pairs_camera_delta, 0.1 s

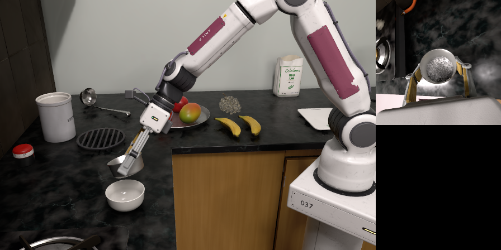R -167 105 905, -52 85 4, -13 -12 98, 87. Camera 582, 0 -91 -41

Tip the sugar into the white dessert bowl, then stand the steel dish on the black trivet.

position x=+9 y=+16 z=-33 rotation rx=-7.4 ry=+12.5 rz=-2.1 grip=-11
